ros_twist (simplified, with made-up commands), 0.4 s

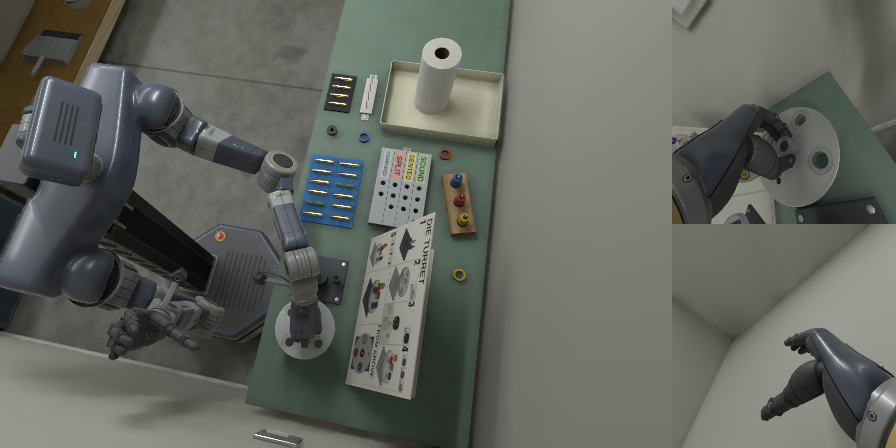R 351 -305 556, 82 -26 50, -52 -1 85, 96, tips 15 -12 123, 21 106 124, 4 106 125, -13 107 122, -28 104 102. L 503 -203 116, 1 0 -100, -15 99 0, 23, tips 14 -29 124, 23 -66 125, 5 -67 124, -10 -43 56, -22 -42 51. Base. Camera 680 -303 1271, -12 32 -94, 98 20 -6

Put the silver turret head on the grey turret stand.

right_twist: {linear: {x: 0.000, y: 0.000, z: 0.000}, angular: {x: 0.00, y: 0.00, z: 0.00}}
right_gripper: {position: 0.096}
right_thumb: {thumb_x: 0.000, thumb_y: 0.000, thumb_z: 0.000}
right_index: {index_x: 0.000, index_y: 0.000, index_z: 0.000}
right_middle: {middle_x: 0.000, middle_y: 0.000, middle_z: 0.000}
right_ring: {ring_x: 0.000, ring_y: 0.000, ring_z: 0.000}
right_little: {little_x: 0.000, little_y: 0.000, little_z: 0.000}
left_twist: {linear: {x: -0.002, y: 0.109, z: 0.097}, angular: {x: 0.00, y: 0.00, z: -0.70}}
left_gripper: {position: 0.008}
left_thumb: {thumb_x: 0.000, thumb_y: 0.000, thumb_z: 0.000}
left_index: {index_x: 0.000, index_y: 0.000, index_z: 0.000}
left_middle: {middle_x: 0.000, middle_y: 0.000, middle_z: 0.000}
left_ring: {ring_x: 0.000, ring_y: 0.000, ring_z: 0.000}
left_little: {little_x: 0.000, little_y: 0.000, little_z: 0.000}
cmd_vel: {linear: {x: 0.000, y: 0.000}, angular: {z: 0.000}}
